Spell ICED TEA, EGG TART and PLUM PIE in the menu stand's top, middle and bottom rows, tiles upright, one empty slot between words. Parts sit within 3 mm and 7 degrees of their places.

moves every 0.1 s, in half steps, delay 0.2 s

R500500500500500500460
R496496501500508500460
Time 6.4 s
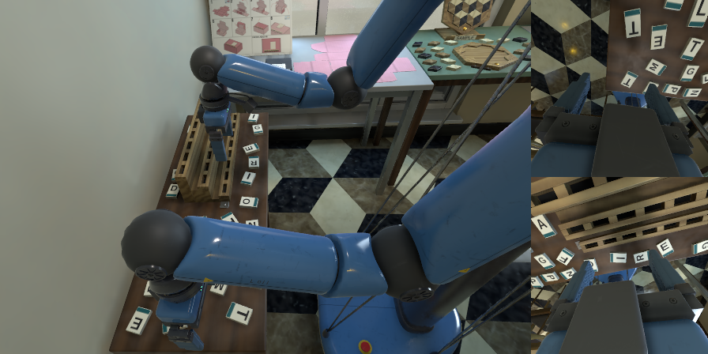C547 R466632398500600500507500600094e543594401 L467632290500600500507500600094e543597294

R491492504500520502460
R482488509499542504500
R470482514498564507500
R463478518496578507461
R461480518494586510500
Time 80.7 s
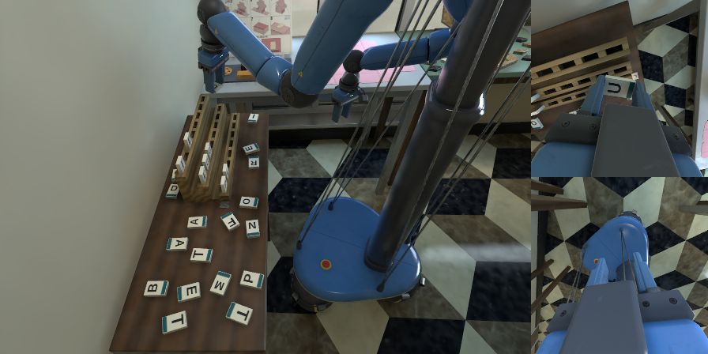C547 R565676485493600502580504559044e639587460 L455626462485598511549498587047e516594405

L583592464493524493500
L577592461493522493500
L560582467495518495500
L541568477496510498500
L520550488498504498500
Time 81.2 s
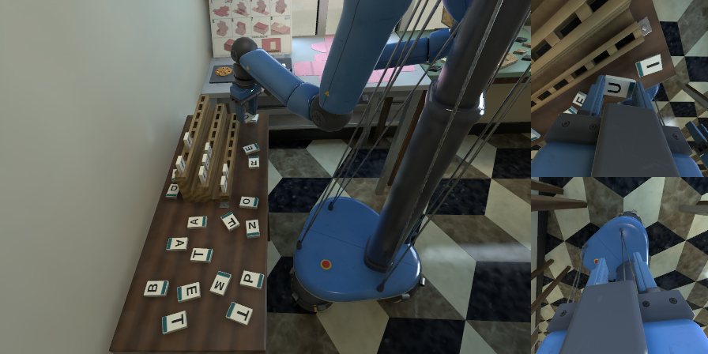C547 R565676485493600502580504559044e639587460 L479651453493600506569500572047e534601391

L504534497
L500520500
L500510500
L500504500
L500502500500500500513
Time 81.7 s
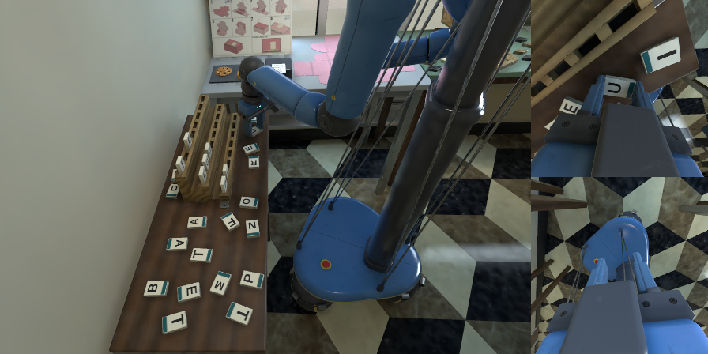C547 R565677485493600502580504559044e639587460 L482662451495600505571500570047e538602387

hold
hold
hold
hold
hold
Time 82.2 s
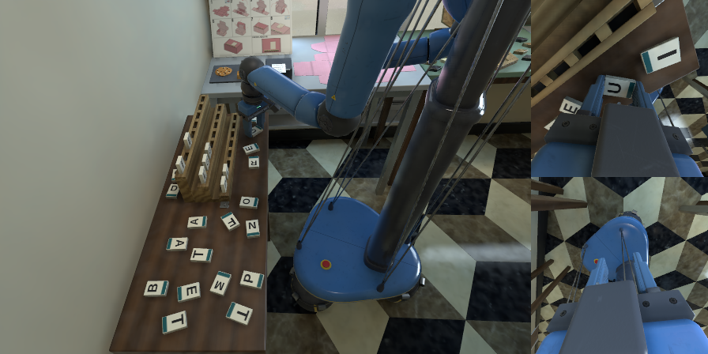C547 R565677485493600502580504559044e639587460 L482662451495600505571500570055e538602387

L500498500500498500500
L500490500502490496500
L500478500503476490500
L500474498506450481500
L502476496509428473484
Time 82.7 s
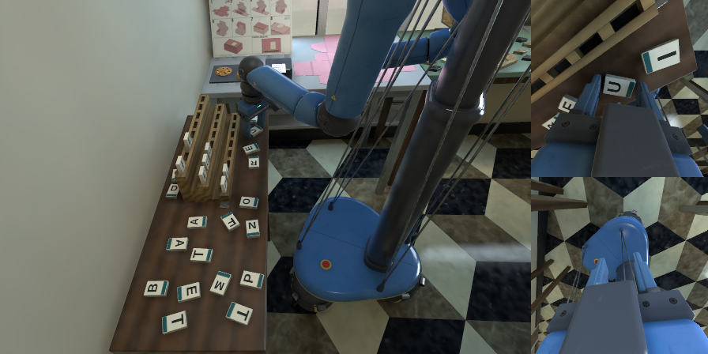C547 R565676485493600502580504559044e639587460 L482660451497600506567497574060e537602387

L502480496508416467500
L500482496505412460500
L498482498503412458500
L498482498501414458500
L496486498497418457500
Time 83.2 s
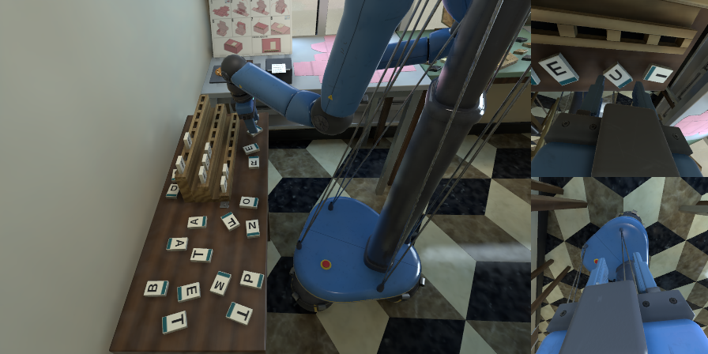C547 R565676485493600502580504559044e639587460 L483654450518597518497482598044e534602388

L494490497495424457500
L494498499498444468500
L496508498498468480500
L498508498499486490500
hold
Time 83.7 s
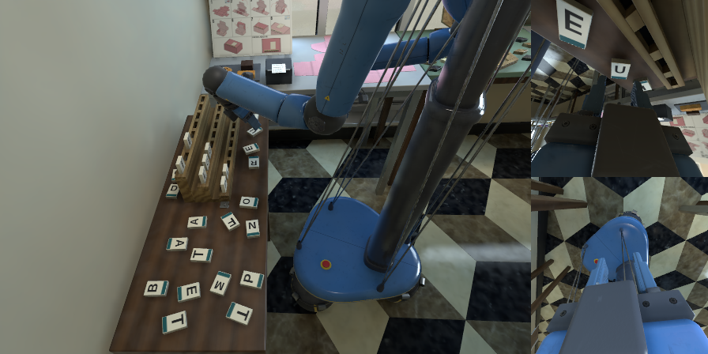C547 R565676485493600502580504559044e639587460 L481652449534587534433497574044e530601388

hold
hold
hold
L500498500
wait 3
L502514500498498500500
L504526500
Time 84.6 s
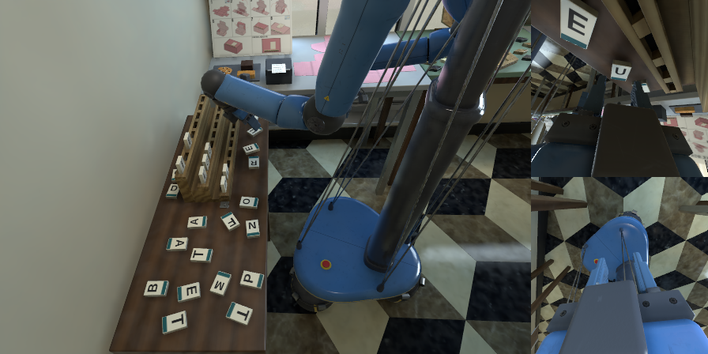C547 R565676485493600502580504559044e639587460 L481653449536586535430499572044e529601388

L502530500
L500526500
L500516500
L500508500500500500472
hold
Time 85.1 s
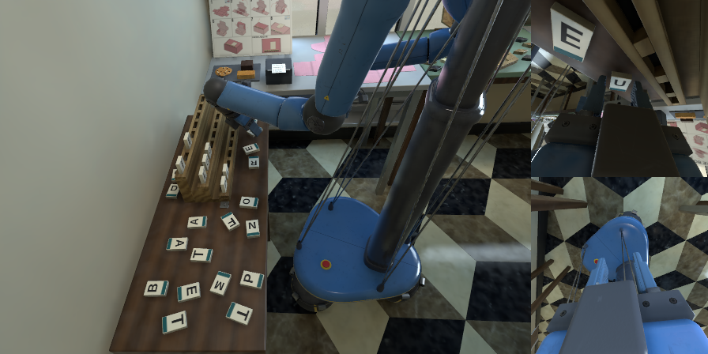C547 R565676485493600502580504559044e639587460 L482659449536587535430500571044e529601388

hold
hold
hold
hold
L500498500500500502500
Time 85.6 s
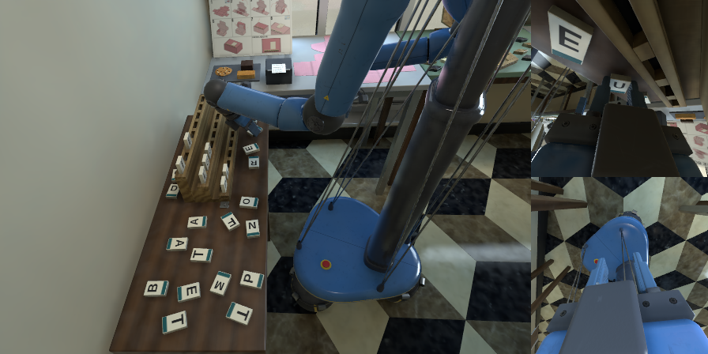C547 R565676485493600502580504559044e639587460 L482660449536587535430500571031e529601388

L497484494499502506500
L492468485494504513500
L477458455483508538500
L463454425474510561500
L455454404467510574500
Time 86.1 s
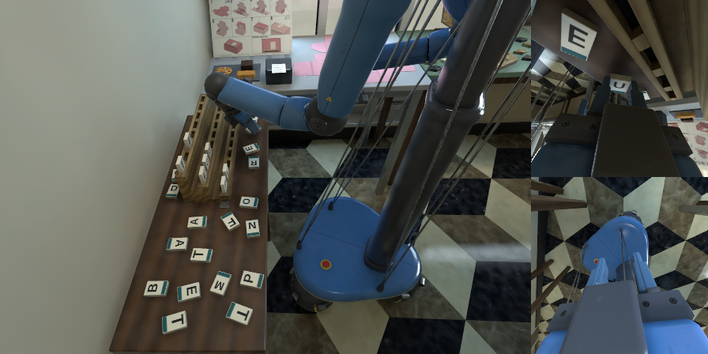C547 R565677485493600502580504559044e639587460 L480655446528591531432496573030e531601387

L451456393462508580500
L449460389462510582500
L451462391460516580500
L460464402456524575500
L471470422455534571500
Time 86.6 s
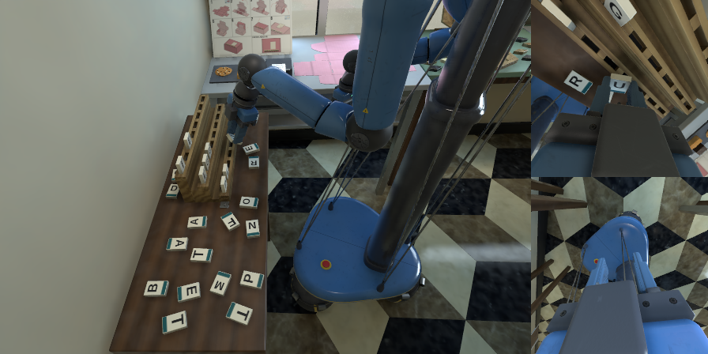C547 R565676485493600502580504559044e639587460 L467643419461592501450478584030e551603374

L490484450458544563500
L507500475461548552500
L515518492472538533500
L516528504486524516500
L507520505493512507500
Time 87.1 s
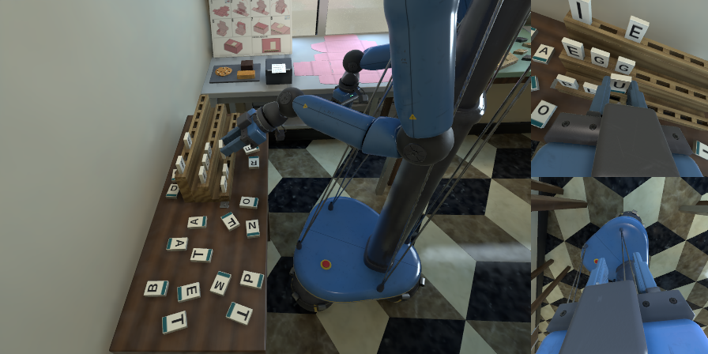C547 R565676485493600502580504559044e639587460 L464639404416554496493496600030e572596355

hold
L500502500
hold
hold
L500508498
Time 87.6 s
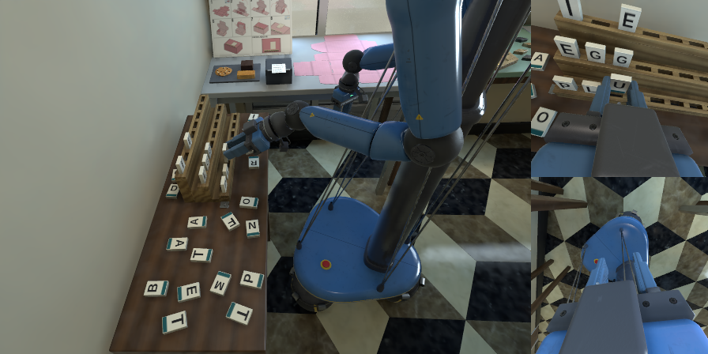C547 R565677485493600502580504559044e639587460 L465642404413550501501500600030e574594352

L498516498
L498518500
L500520500
L500518500
L500516500
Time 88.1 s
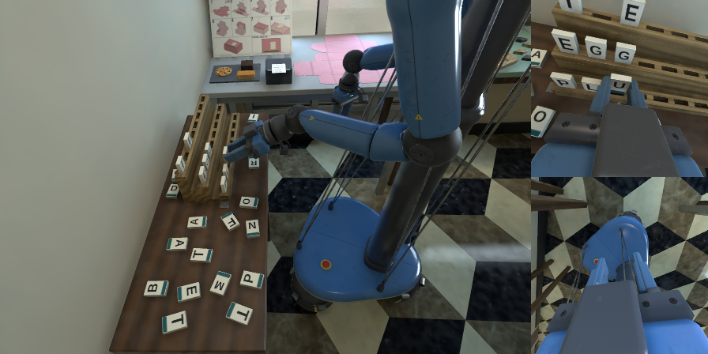C547 R565676485493600502580504559044e639587460 L465646404413550501501500600030e574595353

L500516500
L500518500502500498500
L498516500
L498510500
hold
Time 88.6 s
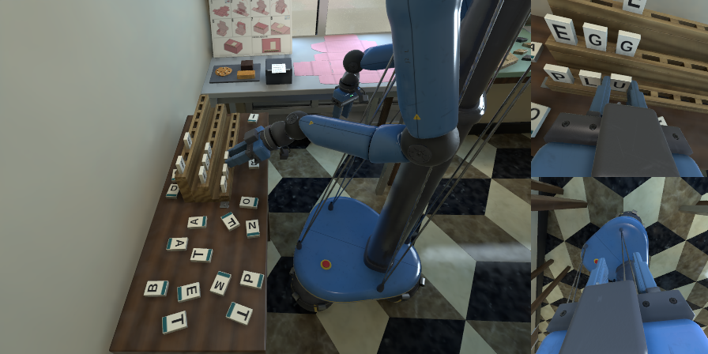C547 R565677485493600502580504559044e639587460 L465650404413550501501499600030e573595354

hold
L500500500500500500510
L500500500500500500506
hold
hold
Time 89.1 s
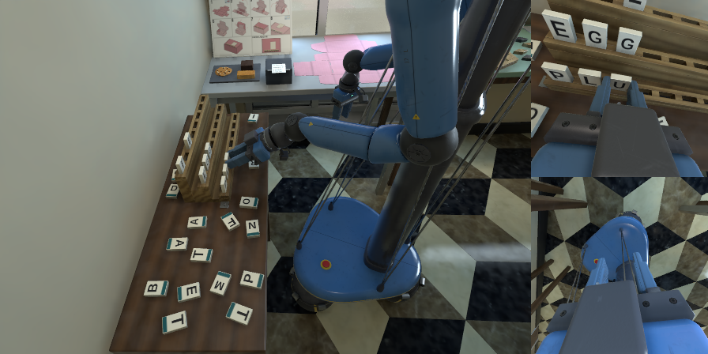C547 R565676485493600502580504559044e639587460 L465651404413550501501499600030e573595354

L502498500
L510488501
L521472496498498500500
L522452470489488495500
L518440440479476487507
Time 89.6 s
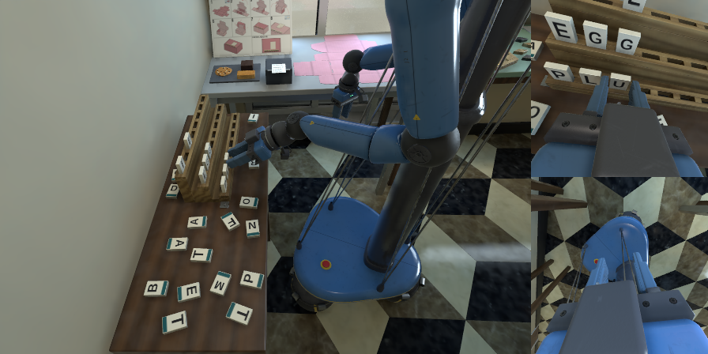C547 R565676485493600502580504559044e639587460 L466649404413550501501500600036e573595353

L507448408471464474500
L500466387467456460500
L504492390469460442500
L506514402477470429500
L492530416491482422500
